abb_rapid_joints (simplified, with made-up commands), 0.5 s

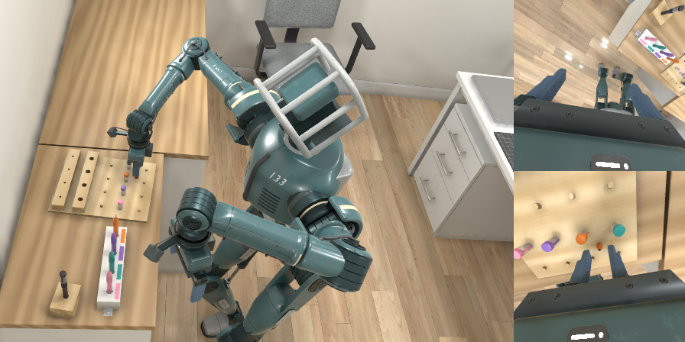R joints 83 84 -106 119 -103 70 -117, 336 -380 54, 0 0 -100, -42 -91 0, 30. L joints 148 39 -126 84 -49 101 -145, 440 254 451, 0 0 -100, 0 -100 0, 110. Torso joints 405. Base. Camera 734 791 1428, -41 -55 -72, -89 42 19
T_ROB_R: MoveAbsJ [83.0,84.0,-106.3,119.2,-102.6,70.1,-117.4], v10, fine, tool0;
T_ROB_R: g_MoveTo 29.9;
T_ROB_L: MoveAbsJ [148.4,38.6,-125.9,84.1,-48.6,100.9,-144.7], v10, fine, tool0;
T_ROB_L: g_MoveTo 110.0;
Set_torso [404.6];
Set_base [0.0,0.0,0.0];

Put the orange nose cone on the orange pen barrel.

T_ROB_R: MoveAbsJ [79.6,82.1,-107.9,117.0,-105.1,65.7,-116.4], v60, fine, tool0;
T_ROB_L: MoveAbsJ [148.4,38.7,-125.9,84.2,-48.6,101.0,-144.7], v10, fine, tool0;
Set_base [-0.2,-0.2,0.0];
